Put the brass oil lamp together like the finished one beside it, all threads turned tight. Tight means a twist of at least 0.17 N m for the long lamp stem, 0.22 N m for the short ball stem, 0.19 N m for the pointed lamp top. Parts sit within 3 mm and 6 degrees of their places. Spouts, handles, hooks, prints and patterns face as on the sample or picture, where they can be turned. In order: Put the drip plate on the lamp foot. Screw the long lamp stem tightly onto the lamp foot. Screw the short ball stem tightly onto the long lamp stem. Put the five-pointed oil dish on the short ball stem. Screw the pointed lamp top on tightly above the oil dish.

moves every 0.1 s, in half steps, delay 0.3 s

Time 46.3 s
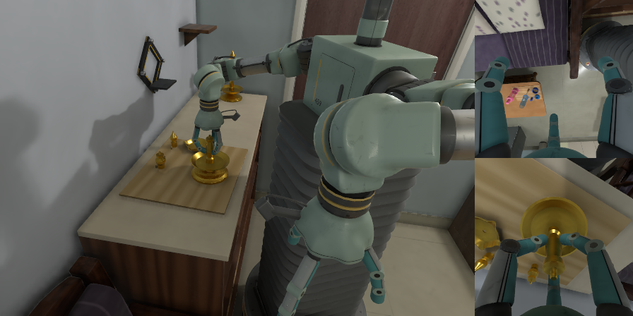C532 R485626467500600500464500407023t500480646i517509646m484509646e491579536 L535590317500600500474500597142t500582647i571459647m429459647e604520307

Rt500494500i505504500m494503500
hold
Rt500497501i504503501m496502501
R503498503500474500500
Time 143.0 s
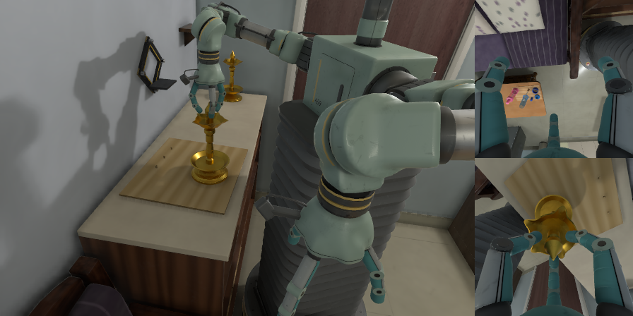C532 R485590467500600500464500593045t500470646i527515647m474515646e489532537 L535590317500600500474500597142t500582647i571459647m429459647e604520307

R500498502500360500500
R501498504500360498500t500503500i496498500m503498500
R500498502500360498500t500511500i489494500m510494500
R502496501498368500500t500511500
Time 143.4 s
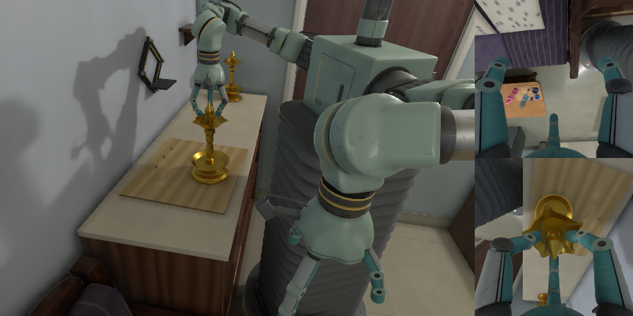C532 R485590467500600500408500540045t500470646i527515647m474515646e490529537 L535590317500600500474500597142t500582647i571459647m429459647e604520307

R502498501498406500500t500503499i495497498m505497498
R503498503498460500500t500507497i490494495m510494495
R501498504500532500500t500512495i485491492m515491492
R503496503500590500500t500512495i486491492
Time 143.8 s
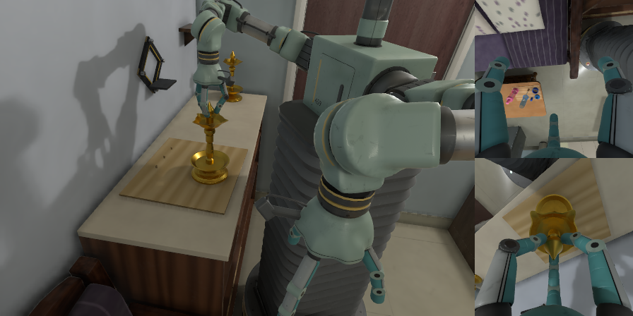C532 R485590467500600500407500464027t500478647i518511647m481511647e491526537 L535590317500600500474500597142t500582647i571459647m429459647e604520307

R503496503500628500500i486491492
R503496503500642500500
R502496501500646500500
R502496501500648500500
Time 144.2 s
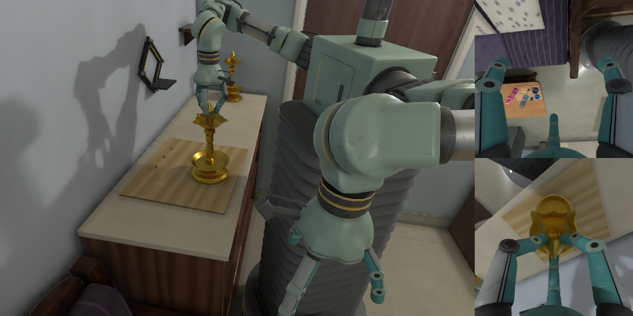C532 R485590467500600500402500480025t500479646i517510646m483510645e491526537 L535590317500600500474500597142t500582647i571459647m429459647e604520307

R502496501500648500500
R502496501500648500500
R502496501500646500500
R502496501502646500500
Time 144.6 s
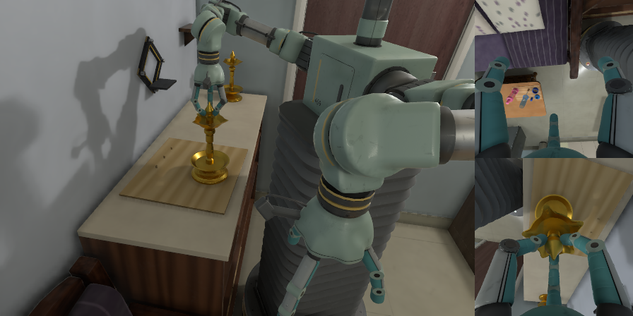C532 R485590467500600500419500558024t500480646i517510646m483510645e490530537 L535590317500600500474500597142t500582647i571459647m429459647e604520307

R500496502502646500500
R500496502502648500500
R500496502500648502500
R500496502500648502500
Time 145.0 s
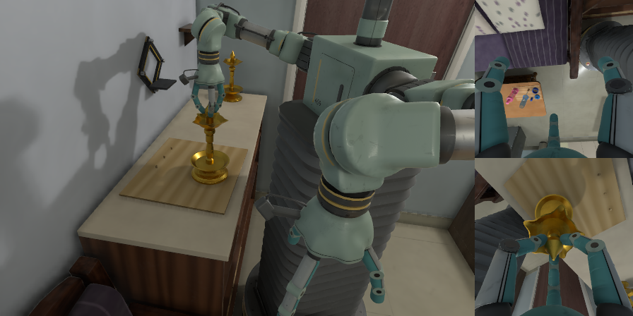C532 R485590467501600500488500599024t500479646i517510646m483510645e489533537 L535590317500600500474500597142t500582647i571459647m429459647e604520307

R500496502500648502500
R501496504500648500500
R500496502500648500500
R500496502500646500500
